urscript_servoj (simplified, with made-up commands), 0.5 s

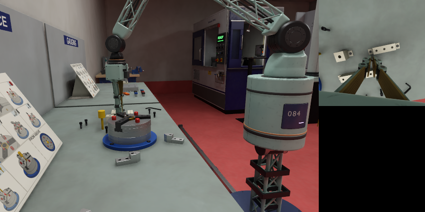R joints 104 52 97 0 32 6, -167 -797 37, 0 0 -100, -94 34 0, 7. Torso joints 219. Camera 977 -755 307, -96 15 -22, 15 99 -1
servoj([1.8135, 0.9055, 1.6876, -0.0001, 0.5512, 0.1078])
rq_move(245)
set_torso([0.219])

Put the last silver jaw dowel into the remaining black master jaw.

servoj([1.7921, 0.8681, 1.7098, -0.0007, 0.5660, 0.1298])
rq_move(255)
